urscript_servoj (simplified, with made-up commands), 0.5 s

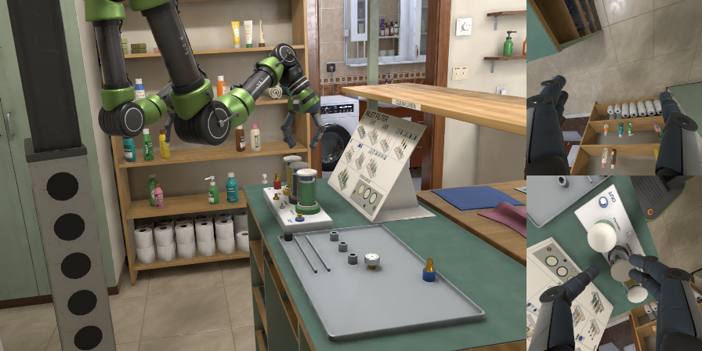R joints -26 13 103 -34 -100 -123, 521 -61 1085, -6 3 -100, -74 67 7, 40, tips 0 -29 145, 12 29 147, -12 28 146. L joints 32 -6 120 -41 -113 -83, 344 462 1051, 17 10 -98, -78 62 -7, 126, tips 0 75 145, 12 -74 147, -12 -74 147. Torso joints 806. Base. Camera -161 -1171 1345, 43 86 -26, 89 -46 -5
right: servoj([-0.4605, 0.2340, 1.8054, -0.5977, -1.7530, -2.1482])
right: rq_move(173)
right: set_thumb([0.000, -0.029, 0.145])
right: set_index([0.012, 0.029, 0.147])
right: set_middle([-0.012, 0.028, 0.146])
left: servoj([0.5560, -0.0965, 2.0857, -0.7085, -1.9670, -1.4422])
left: rq_move(0)
left: set_thumb([0.000, 0.075, 0.145])
left: set_index([0.012, -0.074, 0.147])
left: set_middle([-0.012, -0.074, 0.147])
set_torso([0.806])
set_base([0.000, 0.000, 0.0000])

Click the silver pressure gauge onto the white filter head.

right: servoj([-0.1934, 0.0527, 1.8658, -0.5639, -1.5856, -2.1724])
right: set_index([0.012, 0.029, 0.146])
left: servoj([0.5551, -0.0964, 2.0852, -0.7094, -1.9672, -1.4414])
set_base([0.000, 0.000, -0.0002])
